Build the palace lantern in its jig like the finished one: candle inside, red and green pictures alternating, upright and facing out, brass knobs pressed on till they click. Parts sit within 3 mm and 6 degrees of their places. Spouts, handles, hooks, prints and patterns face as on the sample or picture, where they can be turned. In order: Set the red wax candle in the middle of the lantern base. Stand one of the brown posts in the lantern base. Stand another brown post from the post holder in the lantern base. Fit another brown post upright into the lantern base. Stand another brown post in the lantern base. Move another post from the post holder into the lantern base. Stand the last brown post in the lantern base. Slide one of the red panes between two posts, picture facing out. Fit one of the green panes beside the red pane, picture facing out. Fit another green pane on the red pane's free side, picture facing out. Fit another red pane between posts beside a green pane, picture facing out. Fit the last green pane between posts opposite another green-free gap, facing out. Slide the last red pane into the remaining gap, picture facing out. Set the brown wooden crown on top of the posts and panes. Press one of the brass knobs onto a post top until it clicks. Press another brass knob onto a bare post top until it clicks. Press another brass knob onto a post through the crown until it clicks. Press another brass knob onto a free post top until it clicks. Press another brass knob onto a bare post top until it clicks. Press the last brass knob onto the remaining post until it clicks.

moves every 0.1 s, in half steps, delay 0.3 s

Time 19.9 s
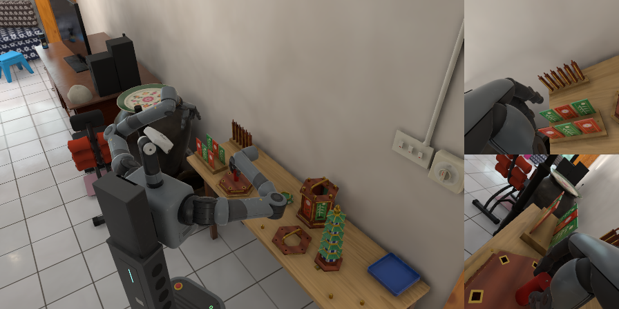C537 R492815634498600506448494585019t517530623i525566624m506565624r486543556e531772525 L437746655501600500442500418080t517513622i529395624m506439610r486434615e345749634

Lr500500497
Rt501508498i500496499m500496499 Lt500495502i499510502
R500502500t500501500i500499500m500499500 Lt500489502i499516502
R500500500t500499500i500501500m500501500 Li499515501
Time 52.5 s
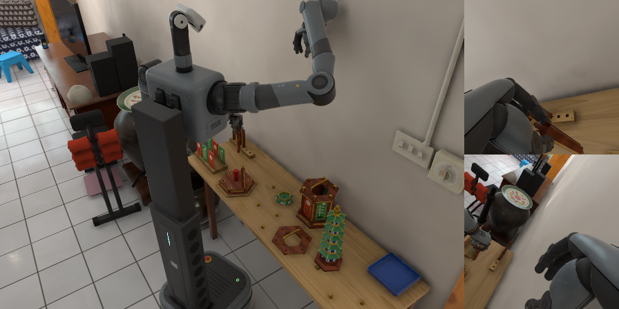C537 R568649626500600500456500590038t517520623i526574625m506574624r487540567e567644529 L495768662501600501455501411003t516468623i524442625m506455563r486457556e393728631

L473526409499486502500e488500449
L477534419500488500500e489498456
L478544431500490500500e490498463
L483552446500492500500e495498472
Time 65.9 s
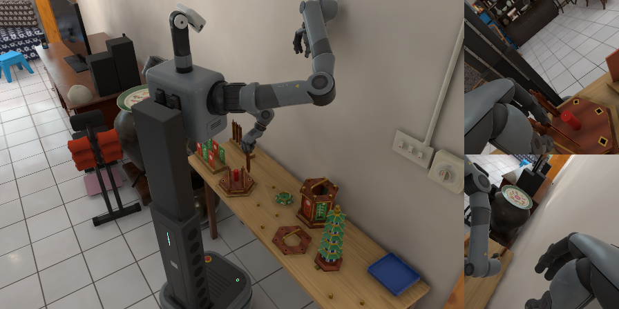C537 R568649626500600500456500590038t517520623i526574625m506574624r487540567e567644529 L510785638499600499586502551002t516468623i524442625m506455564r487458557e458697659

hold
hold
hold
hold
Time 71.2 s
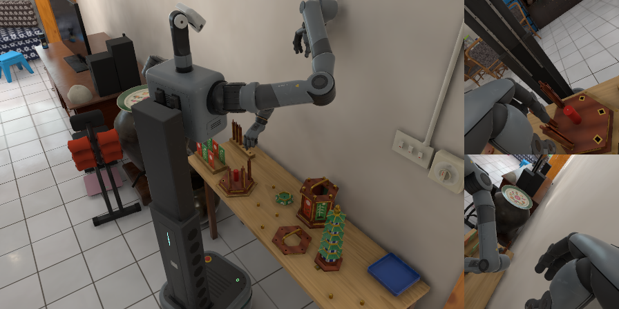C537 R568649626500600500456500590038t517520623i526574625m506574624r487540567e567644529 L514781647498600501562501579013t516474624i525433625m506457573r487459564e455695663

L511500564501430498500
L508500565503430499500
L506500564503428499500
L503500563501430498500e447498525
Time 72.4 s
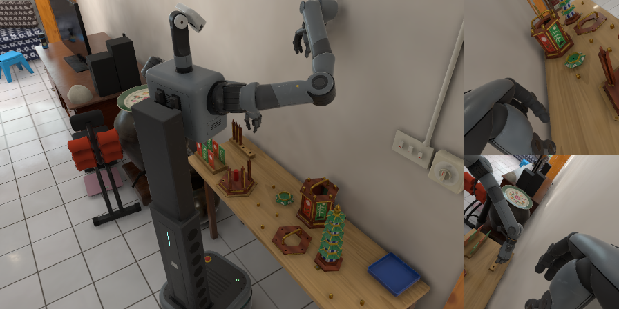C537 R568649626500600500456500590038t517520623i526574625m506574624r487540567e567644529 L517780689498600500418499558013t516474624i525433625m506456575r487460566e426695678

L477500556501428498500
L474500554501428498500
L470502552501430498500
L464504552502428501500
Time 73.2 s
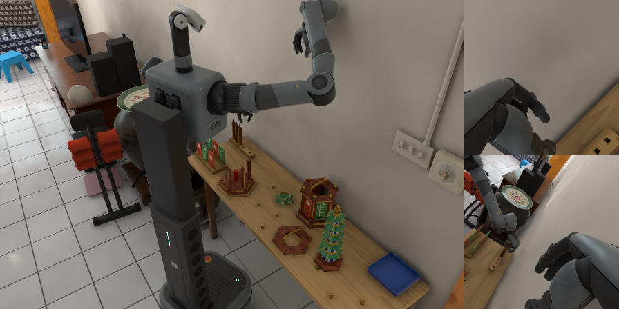C537 R568649626500600500456500590038t517520623i526574625m506574624r487540567e567644529 L507780714500600499410499456013t516474624i525433625m506456575r487460566e406699675

L487554514502478501500
L494556504
L497548501
L500538500500498500500
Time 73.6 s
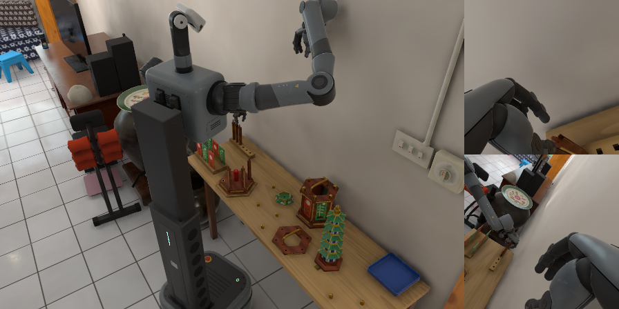C537 R568649626500600500456500590038t517520623i526574625m506574624r487540567e567644529 L500788721501600500434500425013t516474624i525433625m506456575r487460566e405710667

L500526500
L500512500
hold
hold
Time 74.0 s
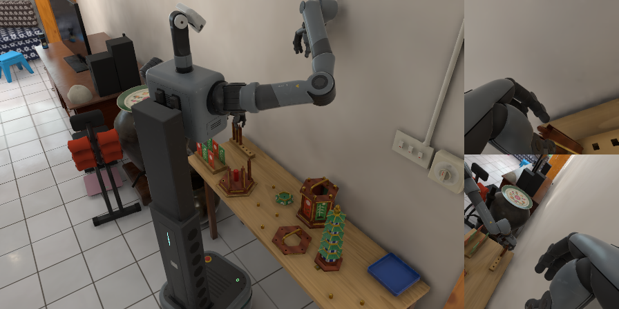C537 R568649626500600500456500590038t517520623i526574625m506574624r487540567e567644529 L499797722500600500435500424013t516474624i525433625m506456575r487460566e410714663

L498500499t501496500i500503500
Lt501494500i500505500
Lt500494500i499505500
Lt500495500i500505500
Lt500495500i500505500
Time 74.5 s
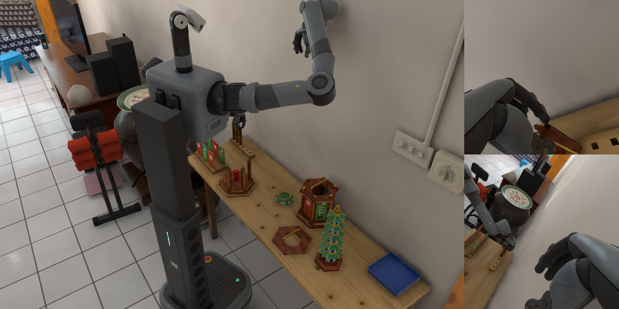C537 R568649626500600500456500590038t517520623i526574625m506574624r487540567e567644529 L499798722500600500435500424010t517472624i525435625m506456575r487460566e411714663

Lt500498499i500502499
Lt501493497i500507497m500500499r500500499
Lt502487495i499512495m500500497r500500497
Lt502484495i499515494
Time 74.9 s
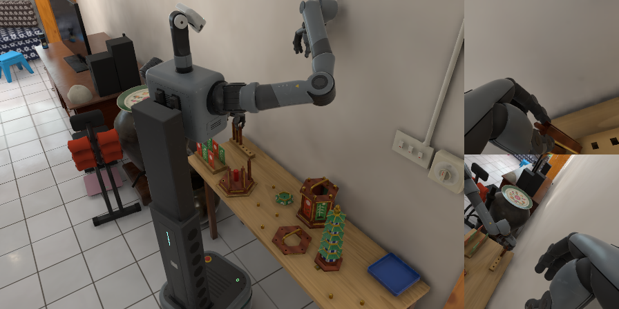C537 R568649626500600500456500590038t517520623i526574625m506574624r487540567e567644529 L499798722500600500435500424004t517468624i525439626m506456575r487460566e411714663

Lm500500497r500500497
Lm500500497r500500497
Lt504486496m500500497
Lm500500497r500500497
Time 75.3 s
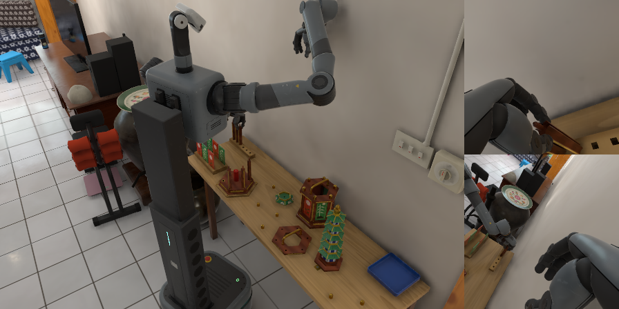C537 R568649626500600500456500590038t517520623i526574625m506574624r487540567e567644529 L499798722500600500435500424001t515466623i525440624m506456572r487459564e411714663

L500496500
L500482500m500500497r500499497e491488511
L499462497
L495442478500504500500m500500497r500499498
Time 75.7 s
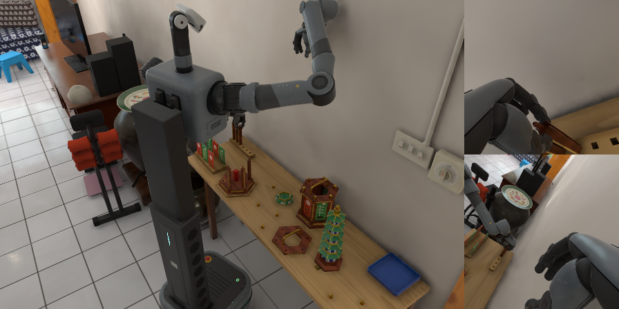C537 R568649626500600500456500590038t517520623i526574625m506574624r487540567e567644529 L499798722500600500435500424001t515466623i525440624m506456569r487459561e411714663

L486434452500508500500
L477446424500514500500
L469466403500516500500m500499498r500499499
L465482388500518500500
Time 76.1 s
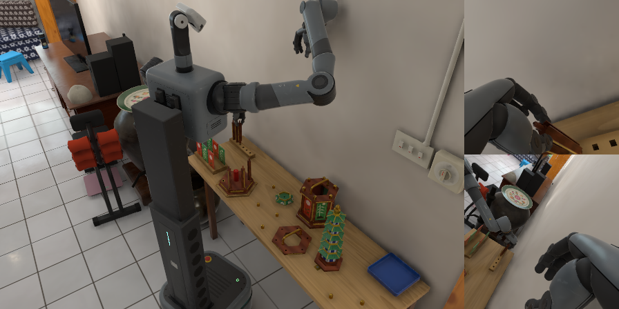C537 R568649626500600500456500590038t517520623i526574625m506574624r487540567e567644529 L499791720501600500435500424001t515466623i525440624m506456566r487458558e406711665

L467490384498520499500e436492478
L466494381498520499500e440492477
L466498381500520500500e445496471
L464502381499520502500
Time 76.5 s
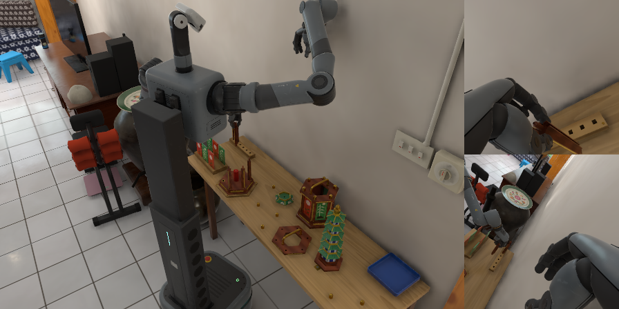C537 R568649626500600500456500590038t517520623i526574625m506574624r487540567e567644529 L492782698501600501425501434002t515466623i525440624m506455563r486457556e390710662

L465502383497520501500
L466504386498520499500
L470504392500518500500
L473508400500516500500e472500470
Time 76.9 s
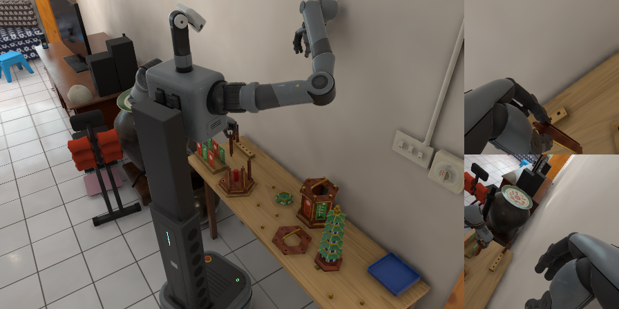C537 R568649626500600500456500590038t517520623i526574625m506574624r487540567e567644529 L486782676501600501417501444002t515466623i525440624m506455563r486457556e378709656

L474510407500516500500t505486496
L476516417500516500500
L479520429498512499500
L485522450498508499500
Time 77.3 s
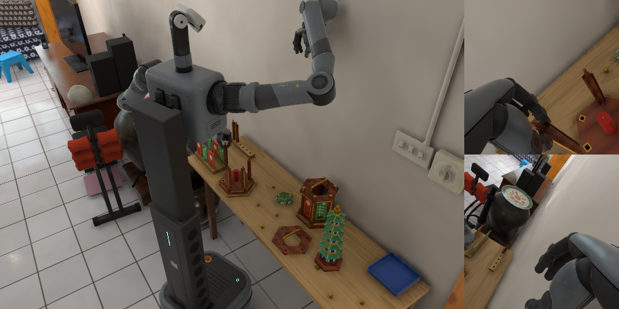C537 R568649626500600500456500590038t517520623i526574625m506574624r487540567e567644529 L478783650501600501410502457002t515466623i525440624m506455563r486457556e370709648

L491522472
L496514489500502500500
hold
hold
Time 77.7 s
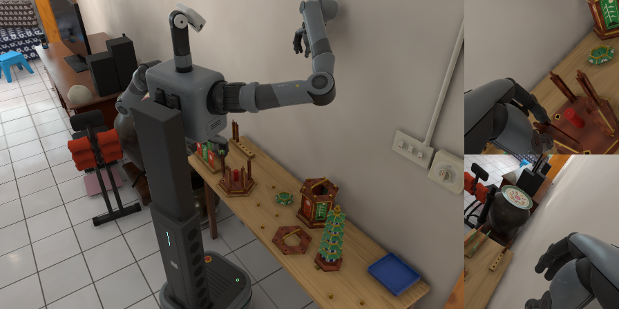C537 R568649626500600500456500590038t517520623i526574625m506574624r487540567e567644529 L474787636502600501407502464002t516466623i525440624m506455563r486457556e367711641

hold
hold
L498506499
L497512501
L497518501
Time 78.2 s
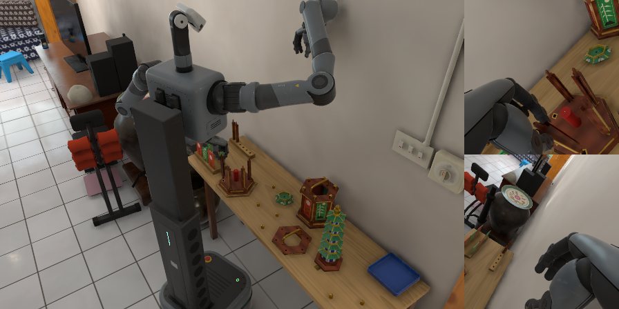C537 R568649626500600500456500590038t517520623i526574625m506574624r487540567e567644529 L474789636502600501407502465002t516466623i525440624m506455563r486457556e367711640

L497518501
L498518499
L500514500
L500512500
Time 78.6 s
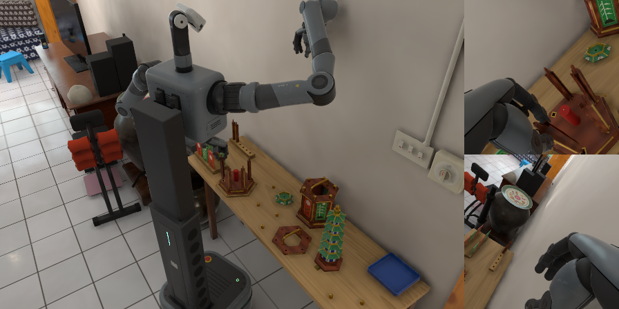C537 R568649626500600500456500590038t517520623i526574625m506574624r487540567e567644529 L474790636501600501407502465002t516466623i525440624m506455563r486457556e367712640

L500508500
hold
hold
L498508499t504482494i498518493
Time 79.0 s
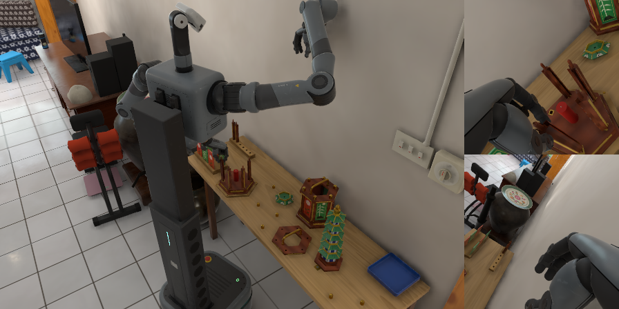C537 R568649626500600500456500590038t517520623i526574625m506574624r487540567e567644529 L474794636502600501407502464002t516466623i525440624m506455563r486457556e368713638

L500512500t506473488i498527487m500500501
L499516502t506471486i498529485
L499522502t507470487i498529485
L497526501t507471487
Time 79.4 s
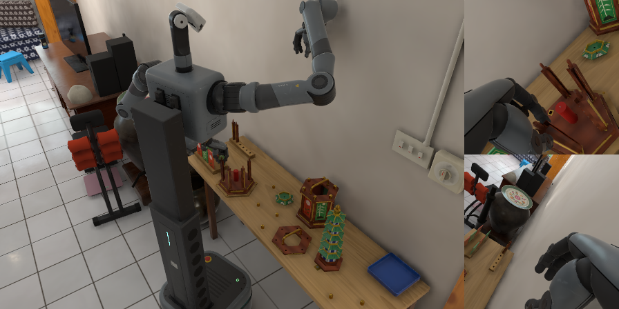C537 R568649626500600500456500590038t517520623i526574625m506574624r487540567e567644529 L474795636502600501407502465001t516466623i525441624m506455563r486457556e368713638

L495530502m500500499
L495530502
L497524503
hold
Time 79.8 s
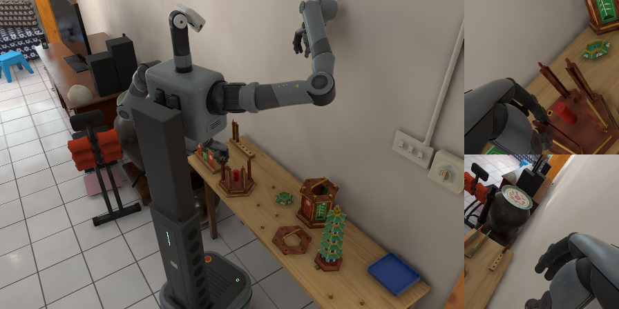C537 R568649625500600500456500590038t517520623i526574625m506574624r487540567e567644529 L475797636502600501407503464000t516465623i525441624m506455564r486457556e369714637

Lt505471487
hold
hold
L495508502t504478491i498522490e502498510
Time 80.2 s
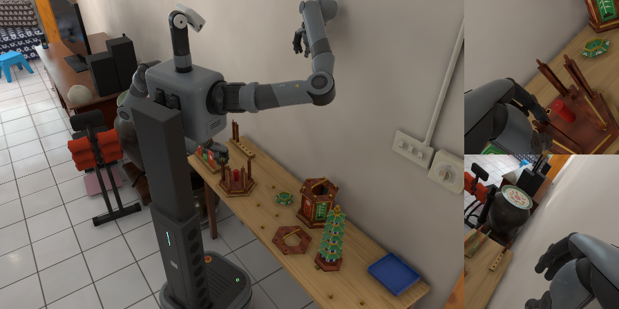C537 R568649626500600500456500590038t517520623i526574625m506574624r487540567e567644529 L475798636503600501407503464000t516465623i525441624m506455563r486457556e369715636

L495500502t502492498i500508498e500496511
L497500501t501500500i500499500
L500498500t501501500i500499500
L498482499t500501500i500498500
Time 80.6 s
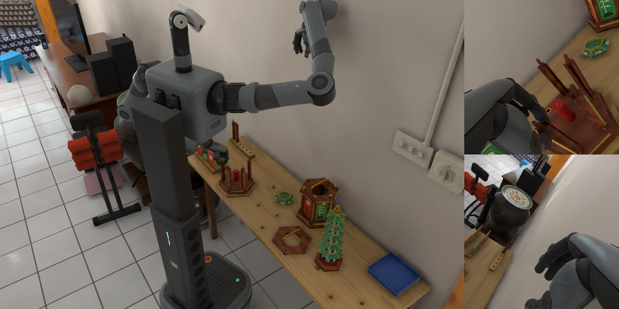C537 R568649626500600500456500590038t517520623i526574625m506574624r487540567e567644529 L474798636502600501407502464000t514465623i525441624m506455563r486457556e369715637

L499462502t500502500i500498500
L503440512t501506500i501496500m500500502r500501502
L507428529500496500500i500496500m500501506r500501505
L512444560499490502500t501505500m500502507r500502506
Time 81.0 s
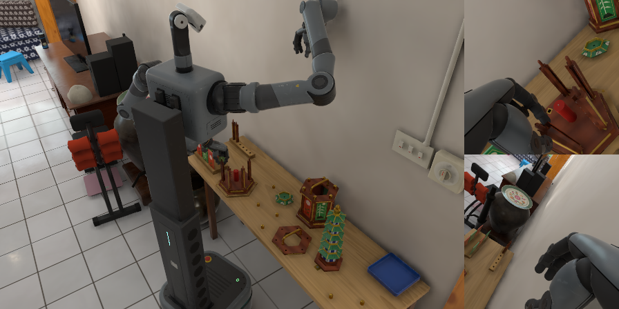C537 R568649626500600500456500590038t517520623i526574625m506574624r487540567e567644529 L474796636502600501407502464005t515467623i525438625m506455563r486457556e369714638

L519468590499486502500t501502500m500501507r500502506
L524482607500484500500m500500506r500501505e523486547
L526490613500482500500e527488547
L527494615500482500500r500500502
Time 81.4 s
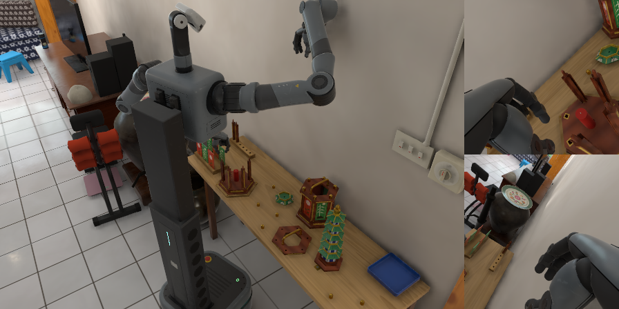C537 R568649626500600500456500590038t517520623i526574625m506574624r487540567e567644529 L476783645501600501408501460011t516473623i525434625m506457569r487459562e367709644

L524496616500482500500
L525498619502482501500m500500501r500500501
L525498619502482501500
L526500617500482500500
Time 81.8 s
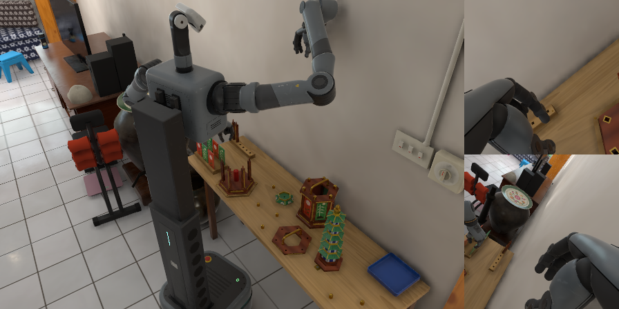C537 R568649626500600500456500590038t517520623i526574625m506574624r487540567e567644529 L482781670501600500414501448012t516473623i525434625m506457574r487460566e373707654

L526502613500482500500e549496533
L524504607502484501500
L522506602502484501500
L520510592500484500500
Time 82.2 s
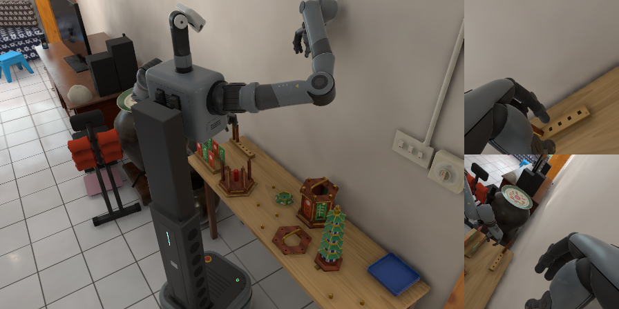C537 R568649626500600500456500590038t517520623i526574625m506574624r487540567e567644529 L487781695501600500422501437012t516473623i525434625m506457575r487460567e381706661

L519512585500486500500
L516518577502488501500
L514524566502490501500
L510534546502494501500
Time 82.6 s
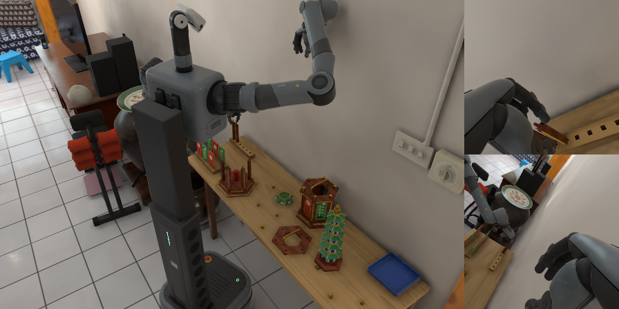C537 R568649626500600500456500590038t517520623i526574625m506574624r487540567e567644529 L492782716500600500430500429012t516473623i525434625m506457575r487460567e393706667

L504542526502496501500
L500546509
L500544500
L501538498501500498500
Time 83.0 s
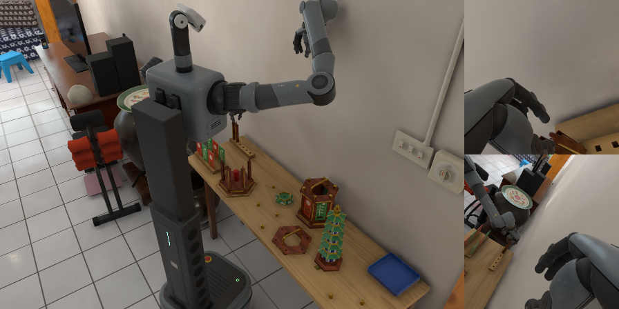C537 R568649626500600500456500590038t517520623i526574625m506574624r487540567e567644529 L495789729500600500435500424012t516473623i525434625m506457575r487460567e404708669

L500526500
L500512500
hold
hold
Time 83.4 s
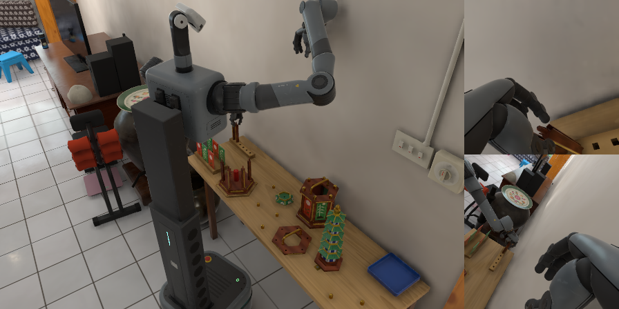C537 R568649626500600500456500590038t517520623i526574625m506574624r487540567e567644529 L495797730500600500435500424012t516473623i525434625m506457575r487460567e410711666

hold
L496500500
L495500502
hold
hold
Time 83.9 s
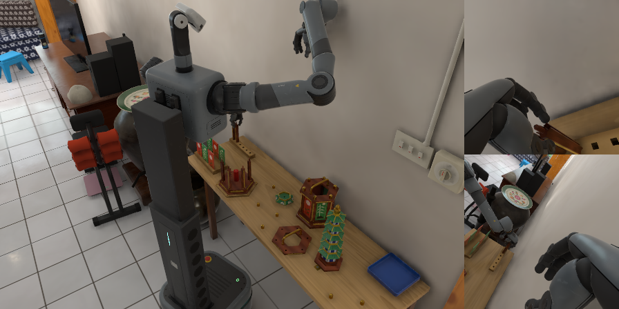C537 R568649626500600500456500590038t517520623i526574625m506574624r487540567e567644529 L495798730500600500435500424012t516473623i525434625m506457575r487460567e411712665

hold
Lt501496500i500504500
hold
Li499505500
Lt500497501i500505500
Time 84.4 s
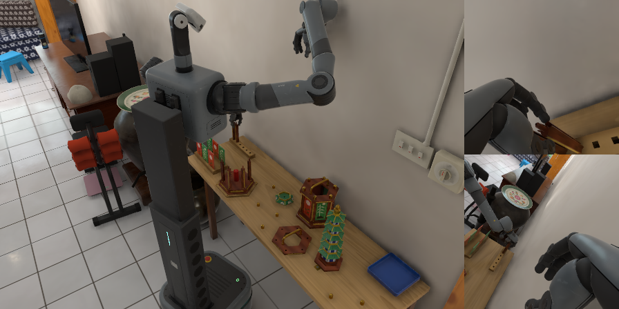C537 R568649626500600500456500590038t517520623i526574625m506574624r487540567e567644529 L494798730500600500435500424012t516473623i525434625m506457575r487460567e411712665

Li500505500
Lt500497500i500505500
Lt501495498i500505498m500500499r500500499
Lt501489497i499510496m500500497r500500497
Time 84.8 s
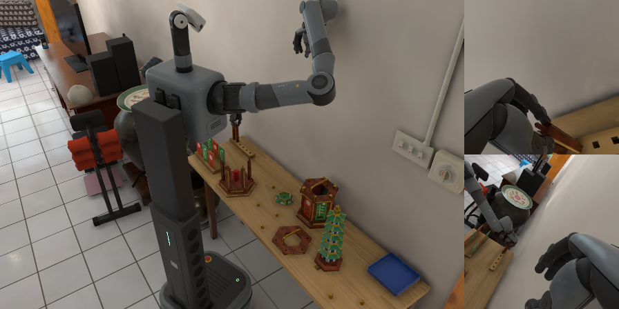C537 R568649626500600500456500590038t517520623i526574625m506574624r487540567e567644529 L494798730500600500435500424005t517469624i525439625m506457575r487460567e411712665

Lt502485495i499514494
Lm500500497r500500497
Lt503485495i499515494m500500497r500500497
Lm500500497r500500497
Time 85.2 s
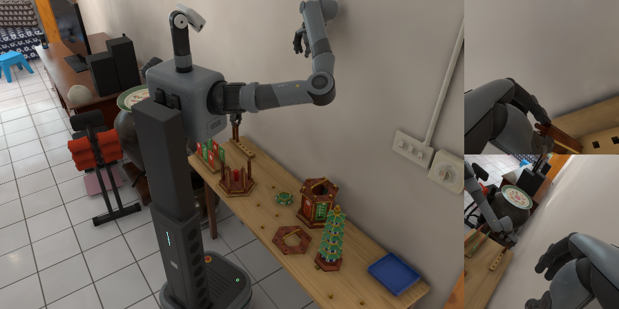C537 R568649626500600500456500590038t517520623i526574625m506574624r487540567e567644529 L494798730500600500435500424003t516468623i525442625m506456573r487460565e411712665

Lm500500497r500500497
hold
Lm500500497r500499497
L500490500
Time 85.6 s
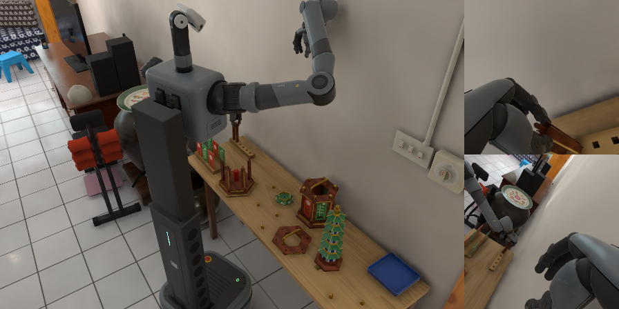C537 R568649626500600500456500590038t517520623i526574625m506574624r487540567e567644529 L494798730500600500435500424002t515467623i525442625m506456570r487460562e411712665

L500470500m500500497r500499498e481486513
L505446494500506500500e469472525
L514422484500520500500e463460534
L528426467499538502500m500499498r500499499
L545456450497558501500
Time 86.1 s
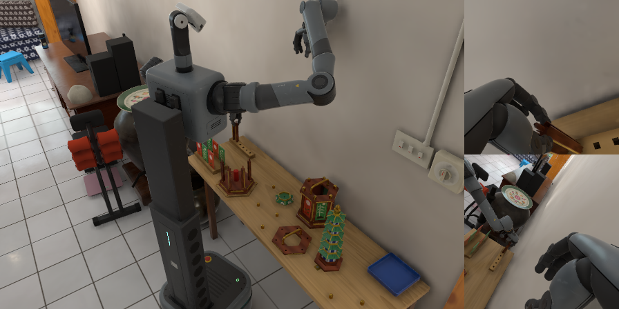C537 R568649626500600500456500590038t517520623i526574625m506574624r487540567e567644529 L494797730500600500435500424002t515467623i525442625m506456566r487459558e409711666

L552482438498570499500
L549494434498574499500
L537498431498574499500
L528498427498576499500t505486496
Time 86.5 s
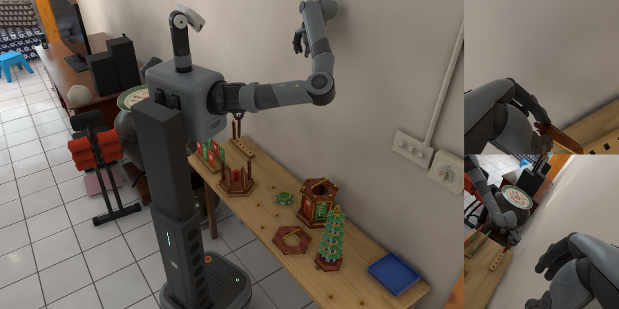C537 R568649626500600500456500590038t517520623i526574625m506574624r487540567e567644529 L500782723500600500417500444002t515467623i525442625m506456563r486458557e404701674

L520500421499576502500
L517498418500574500500
L513498414498576499500
L507498416496576498500
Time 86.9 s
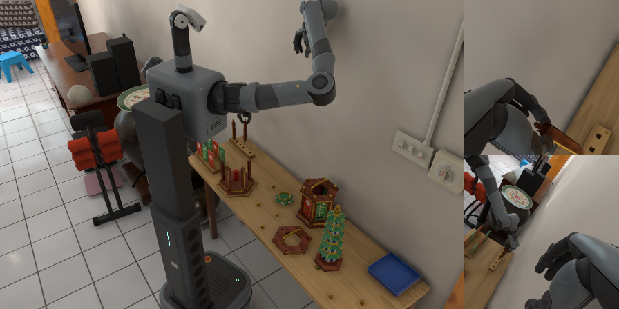C537 R568649626500600500456500590038t517520623i526574625m506574624r487540567e567644529 L509782708500600500400500496002t515467623i525442625m506455563r486458557e411691681

L501498415496576498500
L494500416498576499500
L489500416498576499500
L485498416497574501500e536504492
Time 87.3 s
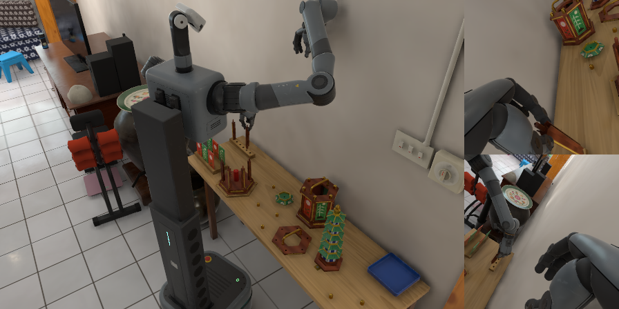C537 R568649626500600500456500590038t517520623i526574625m506574624r487540567e567644529 L511782693500600500410500543002t516467623i525442625m506455563r486458557e417692680

L480498417499574502500e537500495
L478502418500576500500e536502492
L475510419498574499500e536508488
L475520423498572499500e539512482
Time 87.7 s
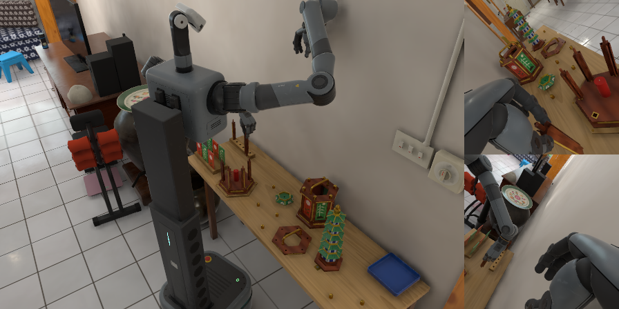C537 R568649626500600500456500590038t517520623i526574625m506574624r487540567e567644529 L509781672501600499452501588002t516467623i525442625m506455563r486458557e423694678

L480526438500556500500
L489528466500532500500
L495522487
L499510497499502502500
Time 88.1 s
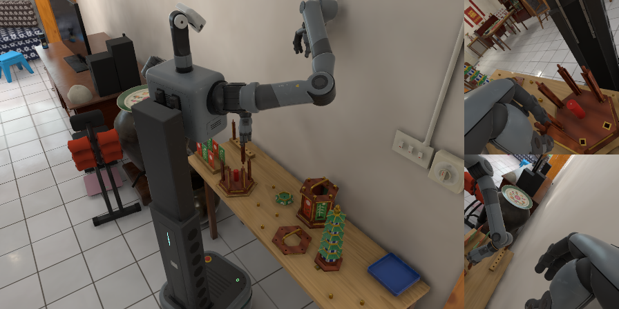C537 R568649626500600500456500590038t517520623i526574625m506574624r487540567e567644529 L504783657501600499499501600002t516467623i525442625m506455563r486458557e431695676

hold
L500500500500500500500
hold
hold
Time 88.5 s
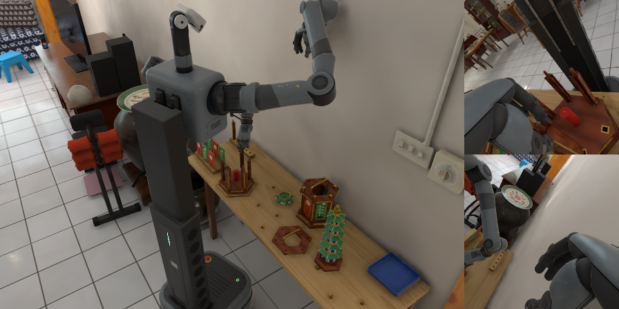C537 R568649626500600500456500590038t517520623i526574625m506574624r487540567e567644529 L502788650500600499520501598002t516467623i525442625m506455563r486458557e434697673

hold
hold
hold
L500504500
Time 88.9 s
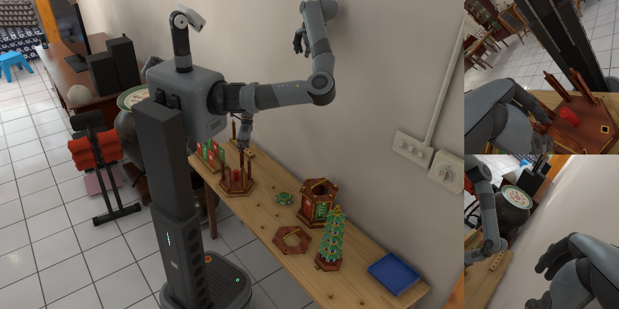C537 R568649626500600500456500590038t517520623i526574625m506574624r487540567e567644529 L502788650500600499520501598002t516467623i525442625m506455563r486458557e434697673

L500510500
L501516498
L502518496
L499518497
L498516499
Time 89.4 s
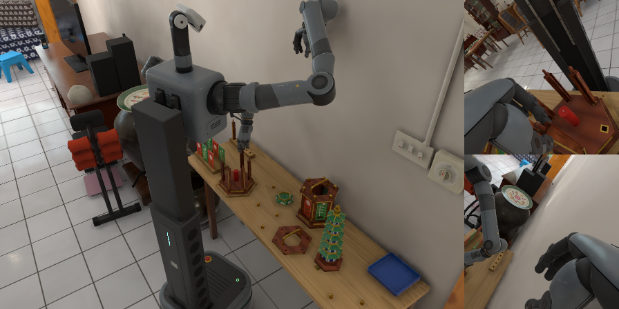C537 R568649626500600500456500590038t517520623i526574625m506574624r487540567e567644529 L502790650500600499520501598002t516467623i525442625m506455563r486458557e435698673

L499512502
L500508500
hold
hold
